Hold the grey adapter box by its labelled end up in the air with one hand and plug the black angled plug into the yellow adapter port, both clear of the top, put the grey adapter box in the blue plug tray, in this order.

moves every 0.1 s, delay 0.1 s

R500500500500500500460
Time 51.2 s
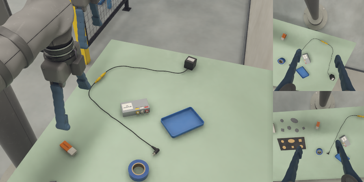C545 R456627361500600500522500598124e412573290 L456625439500600500521500598124e446560522

R503502504500497499460
R506506509501493497460
R515514522501489496500
R524524536501486495460
R532532548500485494479
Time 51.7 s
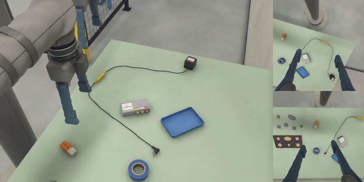C545 R460631367504600501511499599084e418575294 L455625438500600500522500598124e446560521

R535538554500486494500
R536541556501487494500
R536543556501487494500
R535546554501487494500
R533549552500487494500
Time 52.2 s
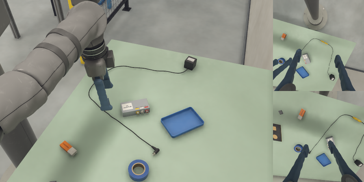C545 R475649391511599502490499599074e436583313 L456625439500600500522500598124e446560521

R529551545500488494500e523532540
R524551537500490494500
R517544525500493495500
R510533514
R504520506501498498500
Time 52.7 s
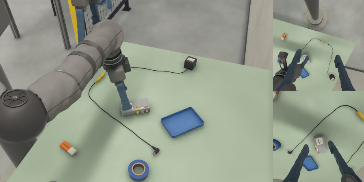C545 R485669406516599503477501597074e443595327 L456625439500600500522500598124e446560521

hold
hold
hold
R500501500
R500505500
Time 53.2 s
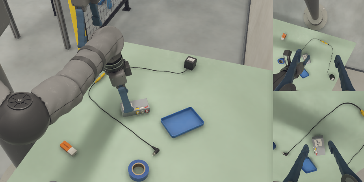C545 R485672407517598505476500597074e443597327 L456625439500600500522500598124e446560522

R500511500
R500518500
R500523499500500500488
R500521499
R500515500
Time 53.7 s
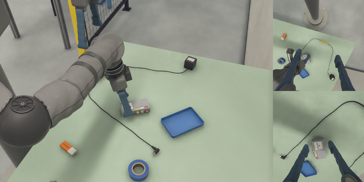C545 R485679406517598504476500597073e442601327 L456625439500600500522500598124e446560522

R500507501
hold
R500501500
R500501500500500500460
R500500500500500500460
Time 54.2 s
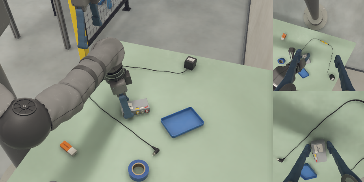C545 R485681407517598505476500597049e442602328 L456625439500600500522500598124e446560522

R500500500500500500460
R500500500499500500490
R500500500499500500490
R500500500500500500490
hold
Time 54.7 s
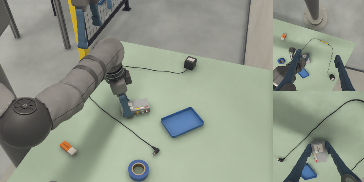C545 R485681407518598504476500597049e442602328 L456625439500600500522500598124e446560522

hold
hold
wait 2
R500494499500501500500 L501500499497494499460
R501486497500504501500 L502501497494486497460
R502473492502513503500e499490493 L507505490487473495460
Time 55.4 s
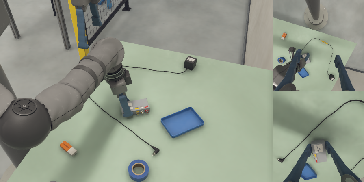C545 R485679406517598504477500597049e442601327 L456625438501600497515503599124e445561523

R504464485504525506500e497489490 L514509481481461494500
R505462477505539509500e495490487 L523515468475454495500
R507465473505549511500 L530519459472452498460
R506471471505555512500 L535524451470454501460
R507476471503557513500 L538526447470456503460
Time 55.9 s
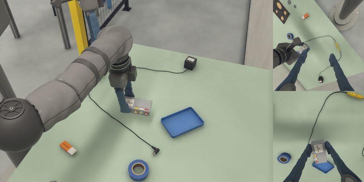C545 R487664397507600504534494594049e440597322 L466632425518594470455535582084e446580527

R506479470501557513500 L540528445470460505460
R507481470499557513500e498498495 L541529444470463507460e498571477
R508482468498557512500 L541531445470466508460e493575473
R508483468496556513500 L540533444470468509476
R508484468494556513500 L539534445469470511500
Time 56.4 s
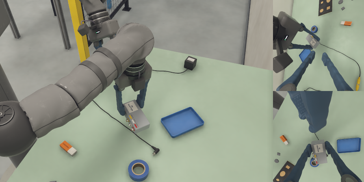C545 R491656383490599505594507533049e439595320 L484645401532578446418551525019e445609517

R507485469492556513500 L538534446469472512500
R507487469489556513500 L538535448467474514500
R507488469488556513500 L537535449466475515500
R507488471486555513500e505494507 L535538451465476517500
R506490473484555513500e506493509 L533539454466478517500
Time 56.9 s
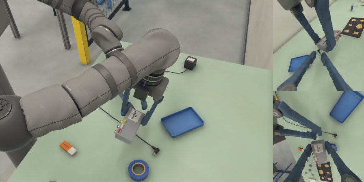C545 R494650370475597505583525450049e441592321 L500660378542555428409529469019e434639497

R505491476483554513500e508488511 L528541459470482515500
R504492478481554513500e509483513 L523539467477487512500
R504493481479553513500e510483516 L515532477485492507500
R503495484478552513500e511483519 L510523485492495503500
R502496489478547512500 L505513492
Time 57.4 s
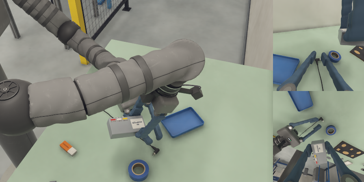C545 R496647361460591506513512402049e444586327 L510675365548538421414500448019e424650479

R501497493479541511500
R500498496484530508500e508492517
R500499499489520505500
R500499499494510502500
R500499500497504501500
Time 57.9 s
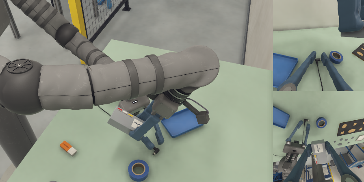C545 R496646359452588505469488406049e447583334 L510676364549537421415500448019e423650478

hold
R500500500
hold
L500501500
L500503500
L500507501
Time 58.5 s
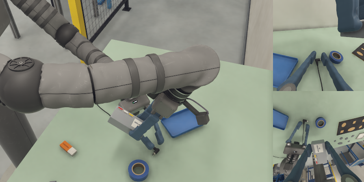C545 R496646359452587504469487406049e447582334 L510676364549537421415500447019e423650478

L500511501
L500514501
L500512500
L500508500
L500504500
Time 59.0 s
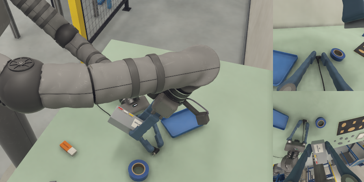C545 R496646359452587504469487406049e447582334 L510681364549537421415500448019e422651477

hold
hold
L500501500
L500502500500500500490
L500502500500500500490
L500502500500500500490
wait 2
L500502500500500500491
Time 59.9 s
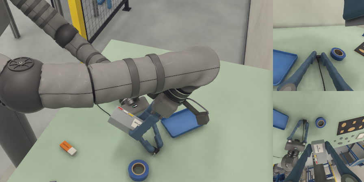C545 R496646359452587504469487406049e447582334 L510681364549537421415500448009e422651477

hold
hold
hold
hold
hold
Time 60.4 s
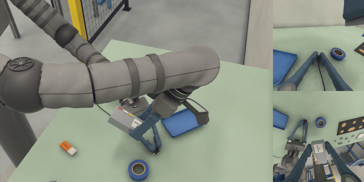C545 R496646359452587504469487406049e447582334 L510682364549537421415500448007e422651477

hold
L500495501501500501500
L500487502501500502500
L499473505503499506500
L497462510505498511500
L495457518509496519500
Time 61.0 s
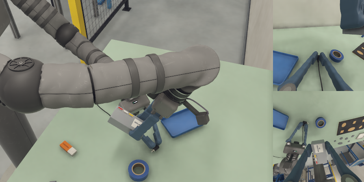C545 R496646359452587504469487406049e447582334 L510674366547542422415496447007e424650479

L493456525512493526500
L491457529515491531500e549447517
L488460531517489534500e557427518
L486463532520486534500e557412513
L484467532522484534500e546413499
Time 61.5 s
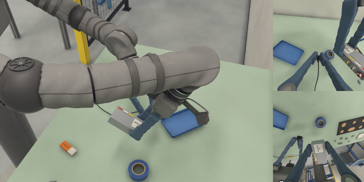C545 R496646359452587504469487406049e447582334 L506656377532573440431474432007e443627486

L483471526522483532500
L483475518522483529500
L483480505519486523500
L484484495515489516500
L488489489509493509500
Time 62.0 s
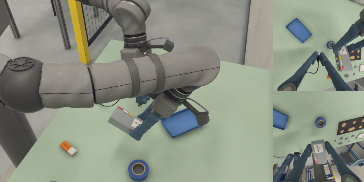C545 R496646359452587504469487406049e447582334 L498646384508595469460475412007e452601475

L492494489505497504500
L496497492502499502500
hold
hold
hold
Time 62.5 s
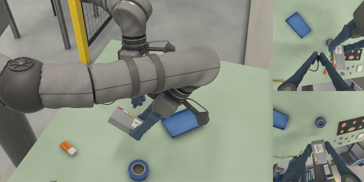C545 R496646359452587504469487406049e447582334 L496644380505596473464477410007e452597469

hold
L500500496497500494500
L499498492494500490500
L496498488494500491500e501507511
L496498488e501498502
L496499489
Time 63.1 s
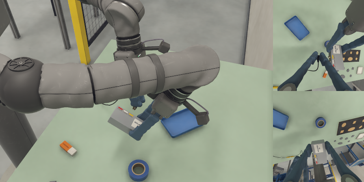C545 R496646359452587504469487406049e447582334 L496644378514594468461476411007e452599472

L497498491
L498499494
L499499495
L499500496
L498499496
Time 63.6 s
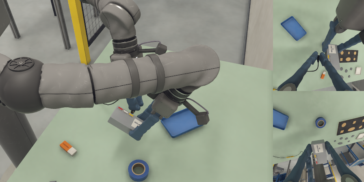C545 R496646359452587504469487406049e447582334 L495643374514594468461475411007e452598470

hold
hold
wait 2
L499500499
L498500497499499500500
L497500495498499501500
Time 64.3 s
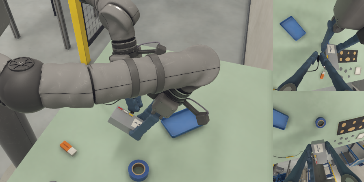C545 R496646359451587505469487406049e447582334 L494643373514594468461475411007e452598469

L496499493
L496499493497499501500
L495499492497499501500
L494499492496499502500
L494499491496500502500
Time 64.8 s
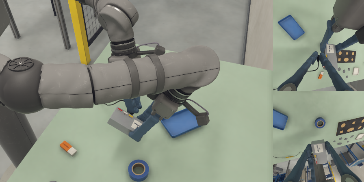C545 R496646358452587504470487406049e447582334 L493643372514593466464473411007e452599469

L494499490495499502500
R501499505501502500500 L494498489495499502500
L494498489495499502500
hold
L495499493
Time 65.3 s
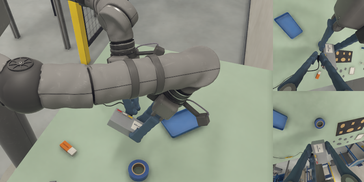C545 R496646357452587503470487405049e447582334 L493643370513592462466468411007e451601470

hold
hold
L498499497500502500500
L500499501502503499500
L503500505504503498500
L504500507504502498500
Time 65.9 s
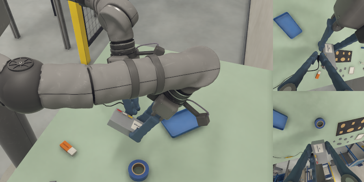C545 R496646358452587504469487406049e447582334 L493643371513592463464469412007e452600470

L504501506503501498500
L503500504502501499500
hold
hold
hold
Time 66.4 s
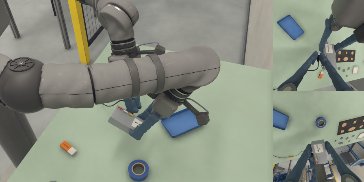C545 R496646359452587505468488406049e447583334 L493643372513593466462473412007e452598469

L501501500500499500510
L501500499500499500507
hold
hold
L499497501
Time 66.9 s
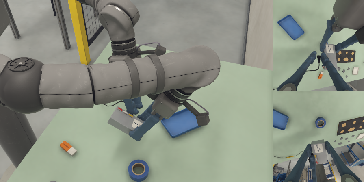C545 R496646359452587505468488406049e447583334 L494643372514593466463473411013e452598469

L498493503
L497485507
L496478511500500500540
L495471519500500500540
L493467528501500500540
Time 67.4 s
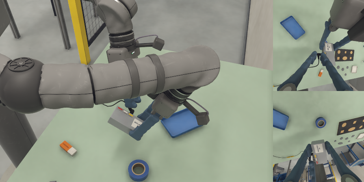C545 R496646359452587505468488406049e447583334 L492636375514593466463473411021e453595473

R503500502501498498500 L490468539501501500540e506488537
R508501506503495495500 L488473547500501500540
R516503512506490490500 L488484549500500501540
R525506519508486484500 L490494546500500501540
R537510528509480479500 L493501535501500501540
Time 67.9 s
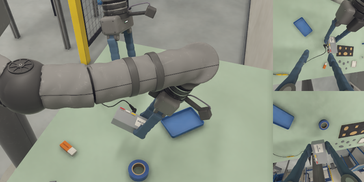C545 R501647362460592505477496403049e447584334 L488626394515593466462473411094e454592492

R547513536510477475500 L495503525501500501530
R555516542509474473500 L497503513
R558519544507474472500
R558523544505474471500
R556526543503474471500
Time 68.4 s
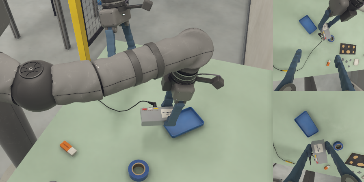C545 R523655379494599509516509402049e449590342 L486627400514593466463473411124e454593498

R549529537501475473500
R540531530499479477500
R526528520499486484500
R515522512499492490500
R507513504
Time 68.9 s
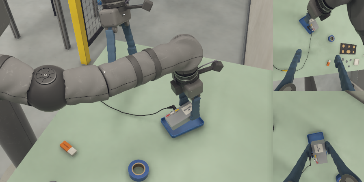C545 R539666392521597511544501410049e449599349 L486627400514593466463474411124e454593498

hold
hold
hold
R500501500499500501500
R500502501498501502500
R500503501498501503500
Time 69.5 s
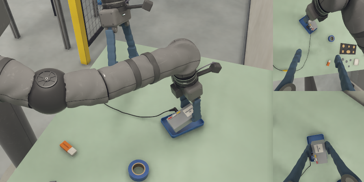C545 R539668392522597511545499411049e450600350 L486627400514593466463474411124e454593498

R500503502498502502500
R500506500498501501500
R500509500
R500511500
R500512500
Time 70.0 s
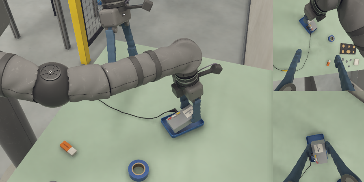C545 R539671392520598508544498410049e450601354 L486627400514593466463474411124e454593498

R501512501
R503512501
R504511502
R504513502
R504513501
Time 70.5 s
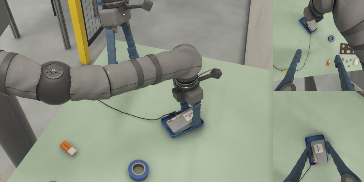C545 R540676393520598508544498410049e450602358 L486627400514593466463474411124e454593498

R504513501
R503511501
R503508501
hold
hold
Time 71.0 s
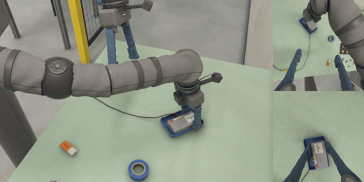C545 R541680393520598507544498410049e450603363 L486627400514593466463474411124e454593498

hold
R501501500501500500510
R501499500501500500511
hold
R501499500500500499500
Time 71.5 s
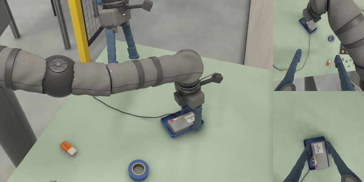C545 R542680393519598508544499410060e450603363 L486627400514593466463474411124e454593498

hold
R500499500
R500494500
R499487500500500500540
R497474499500500500540
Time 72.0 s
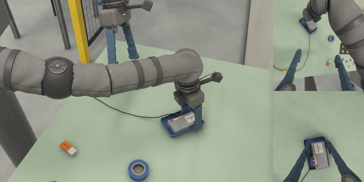C545 R542678393520598508544498410060e450603361 L486627400514593466463473411124e454593498

R492462499500500500540e500488472
R484451497500500500540
R476446496500500500540
R471450496500500501527
R469458496
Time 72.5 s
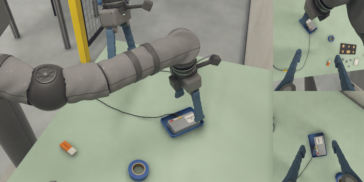C545 R534658392521597507544497410100e449596344 L486627400514593466463473411124e454593498

R474470497
R481480497
hold
R496497499
hold
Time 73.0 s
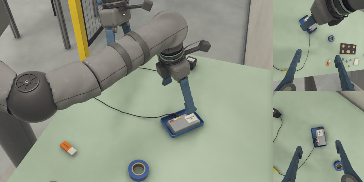C545 R527650391520598508544498410124e447592336 L486627400514593466463473411124e454593498

hold
hold
hold
hold
hold
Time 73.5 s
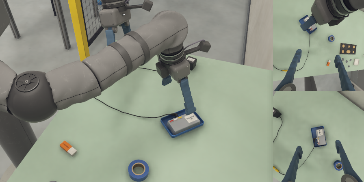C545 R527650391520598508544498410124e447591336 L486627400514593466463474411124e454593498

hold
hold
hold
hold
hold
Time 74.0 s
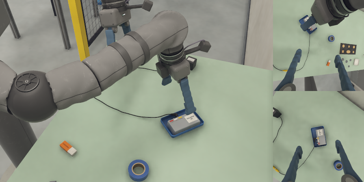C545 R527649391520598508544498410124e447591336 L486627400514593466463474411124e454593498

done
